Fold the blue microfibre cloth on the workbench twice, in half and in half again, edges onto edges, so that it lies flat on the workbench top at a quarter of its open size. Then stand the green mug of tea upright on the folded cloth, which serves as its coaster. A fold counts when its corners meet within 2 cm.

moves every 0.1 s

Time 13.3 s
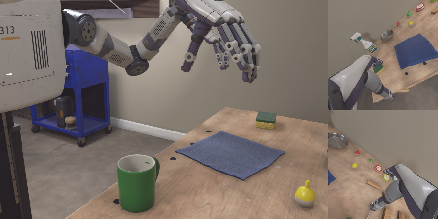C518 R520525386500600500586500448096t515488623i521606624m504606625r487607622l472604602e431494352 L532546518500600500414500552096t515512623i521394624m504394625r487393622l472396602e467552572

hold
B500505501
B500518502
B500534504
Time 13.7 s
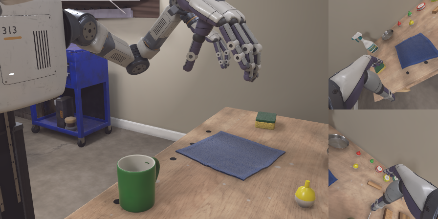C518 R521525389500600501586500448096t515488623i521606624m504606625r487607622l472604602e433494355 L534545521500600501414500551096t515512623i521394624m504394625r487393622l472396602e468552575

B500544506
B501544506
B501532505
B500516502
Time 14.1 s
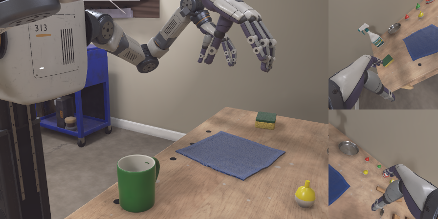C518 R533525409499600499587500450096t515488623i521606624m504606625r487607622l472604602e444494370 L543547540499600499413500550096t515512623i521394624m504394625r487393622l472396602e476552590

hold
hold
hold
hold
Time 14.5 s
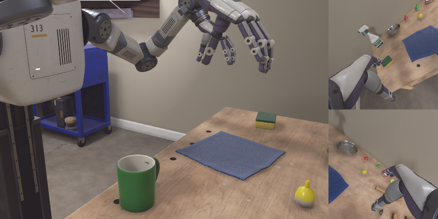C518 R531525405500600500586500450096t515488623i521606624m504606625r487607622l472604602e444494371 L542545537500600500413500550096t515512623i521394624m504394625r487393622l472396602e476552591

hold
hold
hold
hold
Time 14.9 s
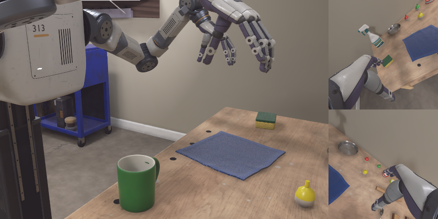C518 R532525406500600500587500450096t515488623i521606624m504606625r487607622l472604602e444494371 L542546538500600500413500550096t515512623i521394624m504394625r487393622l472396602e476552591

hold
hold
hold
Li499500500m500505500r500501500
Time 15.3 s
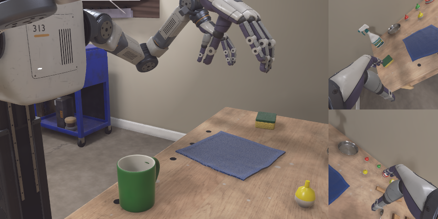C518 R532525407500600500587500450096t515488623i521606624m504606625r487607622l472604602e444494371 L542546538500600500413500550096t515512623i521394624m504394625r487393622l472396602e476552591

Li497500500m500529496r500518501l500505503
Li496500500m501553477r501547490l503533506
Li495500500m502553460r502563461l507560489
Lm502532455r502545450l507558460
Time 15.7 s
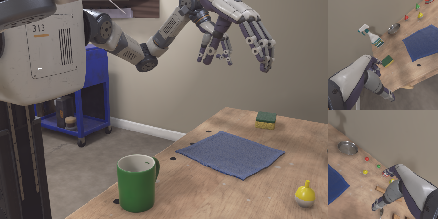C518 R532525406500600500587500450096t515488623i521606624m504606625r487607622l472604602e444494371 L542546538500600500413500550074t515512623i516395624m505451595r489453598l477444602e476552591

Lr501518457l502530454
Lm500501489l500506469
Lm500500497r501500493l501498489
Ll501500496
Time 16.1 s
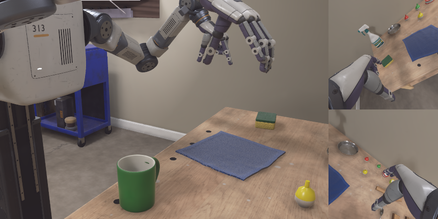C518 R532525406500600500587500450096t515488623i521606624m504606625r487607622l472604602e444494371 L542546538500600500413500550072t515512623i515395624m506456575r490460567l479461561e476552591

Lr500500499
Lr500500499l500500499
hold
Ri499500500m500496500
Ri498500500m500476497r500484501l500495502
Ri496500500m501449480r500456492l502471507
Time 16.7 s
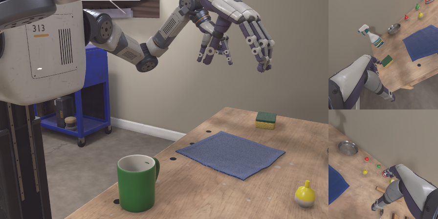C518 R532525406500600500587500450095t515488623i520606624m504591624r487597623l472601604e444494371 L542546538500600500413500550072t515512623i515395624m506456575r490460566l478461560e476552591

Ri495500500m502445456r502438465l506442491
Rm502465456r503452448l507441463
Rm501487473r502478457l505467455
Rl501493466
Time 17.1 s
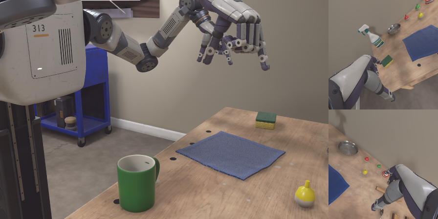C518 R532525406500600500587500450071t515488623i515604624m506544579r490540571l479538568e444494371 L542546538500600500413500550072t515512623i515395624m506456575r490460566l478461560e476552591

Rm500499495r500500495l500500489
Rr500500498l501500498
Rr500500498l500500498
hold
Rr500500498l500500498
hold
